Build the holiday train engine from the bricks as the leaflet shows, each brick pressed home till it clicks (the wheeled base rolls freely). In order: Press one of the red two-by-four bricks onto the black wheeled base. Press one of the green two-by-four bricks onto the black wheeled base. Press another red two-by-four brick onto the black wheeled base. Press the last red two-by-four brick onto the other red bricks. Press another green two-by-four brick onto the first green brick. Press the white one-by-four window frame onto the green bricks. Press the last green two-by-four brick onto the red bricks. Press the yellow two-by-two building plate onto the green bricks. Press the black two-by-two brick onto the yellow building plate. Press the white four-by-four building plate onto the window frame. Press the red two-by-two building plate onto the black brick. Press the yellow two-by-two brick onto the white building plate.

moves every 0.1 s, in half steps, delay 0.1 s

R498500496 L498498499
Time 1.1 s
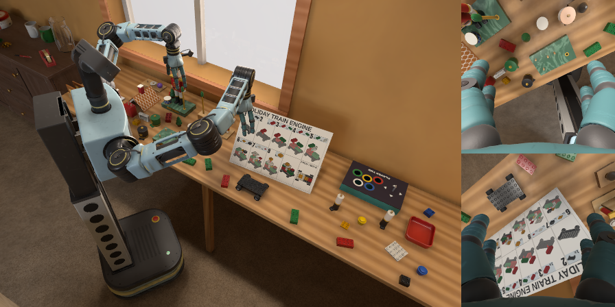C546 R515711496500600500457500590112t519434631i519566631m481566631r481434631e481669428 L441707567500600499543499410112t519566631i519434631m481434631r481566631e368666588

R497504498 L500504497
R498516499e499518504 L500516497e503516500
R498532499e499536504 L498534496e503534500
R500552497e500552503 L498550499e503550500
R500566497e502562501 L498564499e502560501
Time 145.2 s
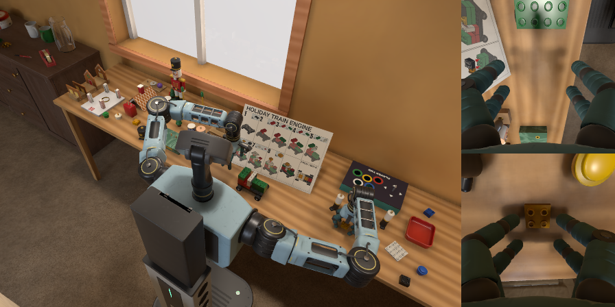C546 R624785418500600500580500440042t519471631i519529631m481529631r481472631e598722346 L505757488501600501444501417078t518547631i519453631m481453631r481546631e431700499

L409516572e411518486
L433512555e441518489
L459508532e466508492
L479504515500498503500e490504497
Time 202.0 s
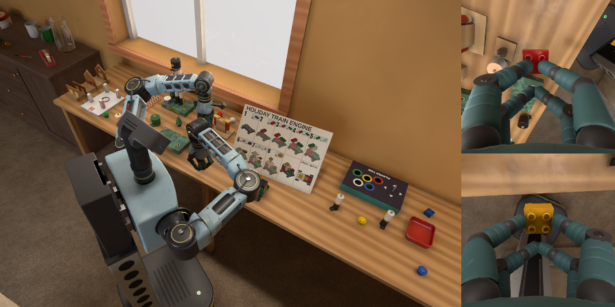C546 R472754473500600500582500443024t519481630i519521631m481505625r481496625e518710410 L477733519500600500477500403005t518507630i519486632m481491630r481501629e406698530

R560484365e569482382 L615540388504520498500t500482490i500531482m500526484r500476483e624478470
R562482362e563478370 L616542387504520498500t500479487i500535477m500530480r500472478e630482459
R560482361 L616544387504522498500t500476485i500539473m500533476r500469474e634488447
R560482361 L617544385502522497500t500474483i500542469m500536472r500466470e633498437
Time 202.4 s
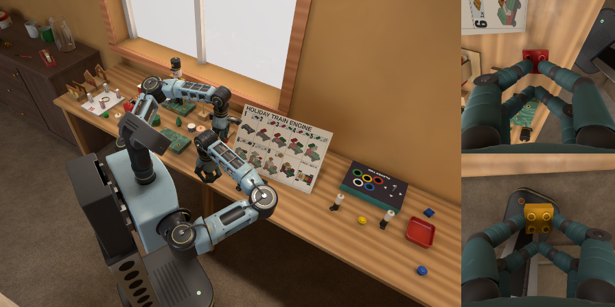C546 R482752451500600502582501443024t519481630i519521631m481505625r481496625e530709392 L496740501500600503466502406005t518507630i519486632m481491630r481501629e425695526

R560482361 L620544384502522497500t500471480i500545464m500539467r500464466e633506424
R559482362496500499500 L620544384502522497500e627512412
R553484377 L620542384504522495500
R543488398 L616542387504520495500
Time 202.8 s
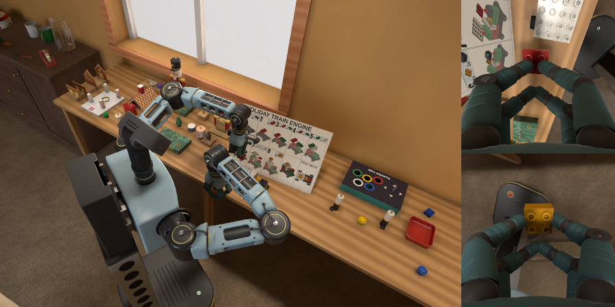C546 R492749430500600502582501443024t519481630i519521631m481505625r481496625e536709368 L515747483500600504455504411005t518507630i519486632m481491630r481500629e446694515

R527492433 L603538397504518495500
L586532414501516496500
L556522444
L527510473501506496500
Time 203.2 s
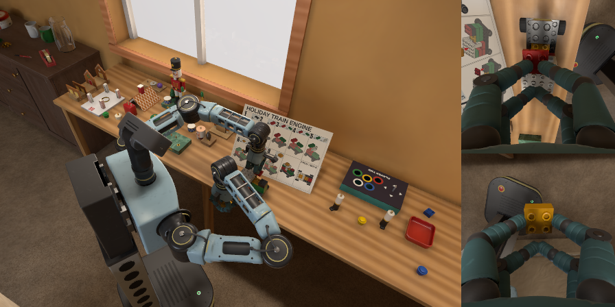C546 R498747417500600501582501443024t519481630i519521631m481505625r481496625e535710353 L533753466502600506446506416005t518507630i519486632m481491630r481500629e463699498

L509504492
Lt500476484i500540471m500534475r500468473
Lt500481489i500533480m500527483r500475482
Lt500486493i500525487m500519490r500482489
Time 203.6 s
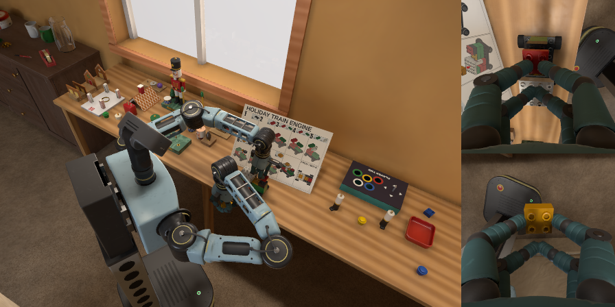C546 R498747416500600500582500443024t519481630i519521631m481505625r481496625e535710353 L536755463503600506444507417005t518507630i519486632m481491630r481500629e466700493

hold
Lr500482489
R496500502 L496498505
hold
hold
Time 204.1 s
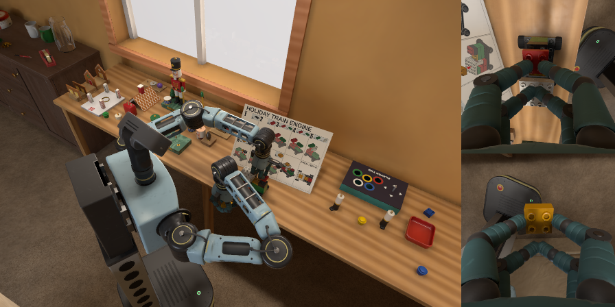C546 R498747416500600500582500443024t519481630i519521631m481505625r481496625e535710353 L537755463504600506444507417005t518507630i519486632m481491630r481501629e466700493

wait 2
R497498500 L497508500499500502500
L497516500497502500500
L497526500
Rt500530486i500453465 L499528502497502500500
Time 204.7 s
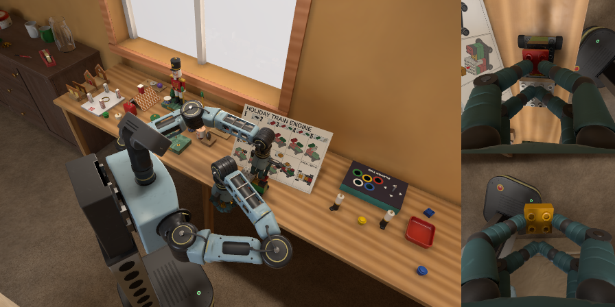C546 R498747416500600500582500443024t519481630i519521631m481505625r481496625e535710353 L536756463503600506444506417005t518507630i519486632m481491630r481501629e466700494

L497526500
L497520500
hold
hold
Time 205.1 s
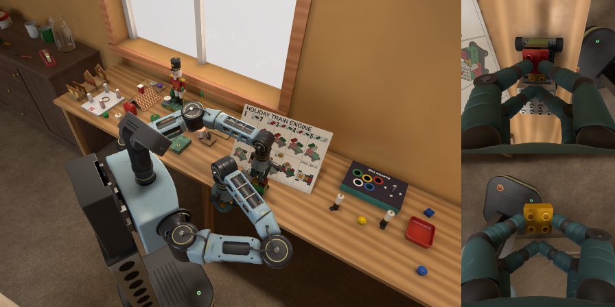C546 R498747416500600500582500443024t519480630i519521631m481505625r481496625e535710353 L537760463503600504443505418005t518507630i519486632m481491630r481501629e466703494

hold
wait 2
L497500500500498500500
hold
L497504500
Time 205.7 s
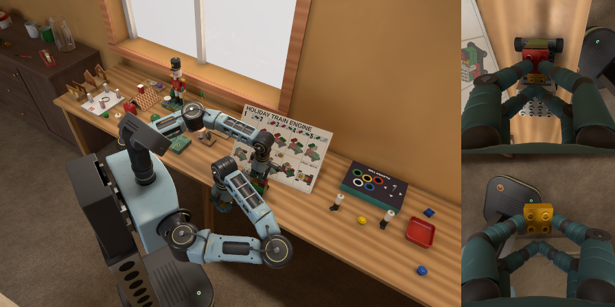C546 R498747416500600500582500443024t519480630i519521631m481505625r481496625e535710353 L537761463503600504444505418005t518507630i519486632m481491630r481501629e466703494

L497512500
L497520500
L497526500
L497532500t500484491i500530484m500524486r500478485
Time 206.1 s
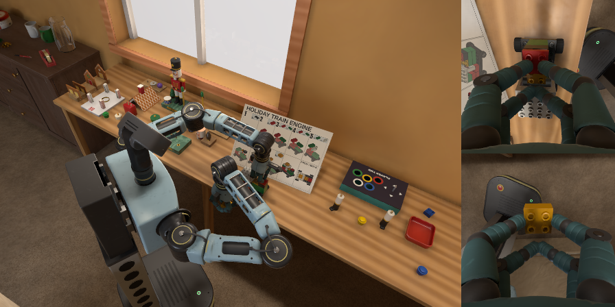C546 R497747416500600500582500443024t519480630i519521631m481505625r481496625e535710353 L537762463503600504444505417005t518507630i519486632m481491630r481501629e466703494

L499528502t500481489i500534480m500528482r500474481
L498526503t500478487i500538475m500532478r500470477
L498514503t500476485i500541471m500535474r500467472
L498502503t500473482i500544466m500538469r500465467
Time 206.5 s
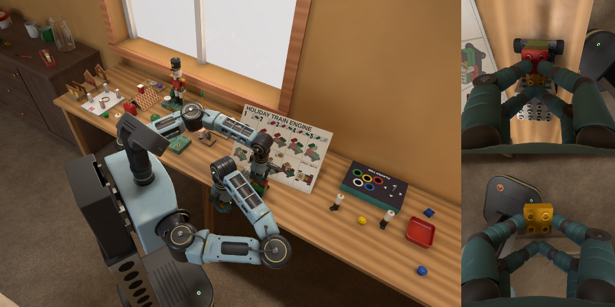C546 R497747416500600500582500443024t519480630i519521631m481505625r481496625e535711353 L536762463505600504444506417005t518507630i519486632m481491630r481501629e466704495

L499500502t500472481i500546464m500539467r500464465
L499500502
Lr500464466
L496500502502500501500
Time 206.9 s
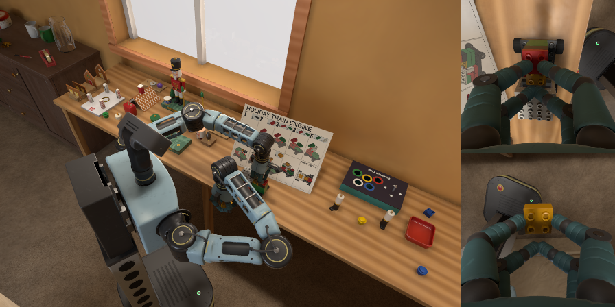C546 R498747416500600500582500442024t519480630i519521631m481505625r481496625e535711353 L537762463503600504444505417005t518507630i519486632m481491630r481500629e466704495

hold
hold
hold
hold
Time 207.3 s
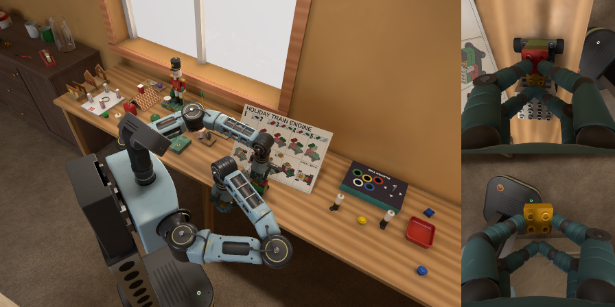C546 R498747416500600500582500443024t519480630i519521631m481505625r481496625e535710353 L536762463503600505444506417005t518507630i519486632m481491630r481500629e466704495

hold
Lt500477485i500541470m500535473r500469473
L499498502t500498497i500518490m500512492r500494493
L499496502t500526502i500484500m500479502r500529503
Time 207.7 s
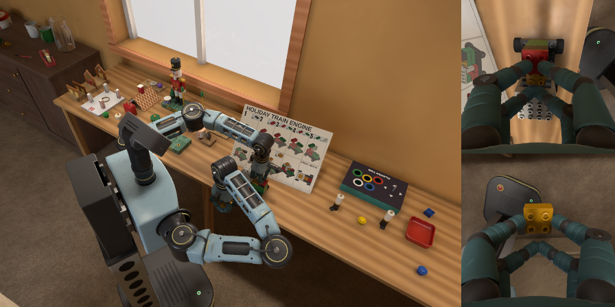C546 R498747416500600500582500443024t519480630i519521631m481505625r481496625e535710353 L536762463503600505444506417005t518507630i519486632m481491630r481500629e466704495

L497492500t500534502i500471500m500466501r500542502
L496478499t500537501i500463500
L491460498t500519499i500476499
L472434494t500506499i500491499
